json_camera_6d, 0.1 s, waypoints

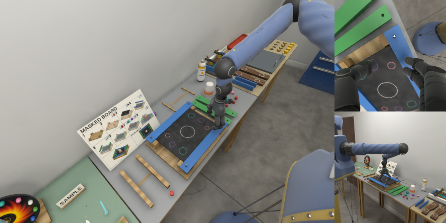R 276 53 957, 3 63 78, 25 75 -61, 72, tips 0 -49 177, 15 46 178, -15 46 178. Base. Camera 1773, -7 -67 -74
{"arm": {"position": [0.276, 0.053, 0.957], "rotation": [0.969, -0.211, 0.132, 0.247, 0.751, -0.613], "gripper": 0.072, "thumb": [0.000, -0.049, 0.177], "index": [0.015, 0.046, 0.178], "middle": [-0.015, 0.046, 0.178]}, "base": [0.000, 0.000, 0.000]}

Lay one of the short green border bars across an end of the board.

{"arm": {"position": [0.287, 0.027, 0.978], "rotation": [0.995, -0.097, 0.027, 0.092, 0.768, -0.633], "gripper": 0.073, "thumb": [0.000, -0.048, 0.177], "index": [0.015, 0.047, 0.179], "middle": [-0.015, 0.047, 0.178]}, "base": [0.000, -0.001, 0.000]}
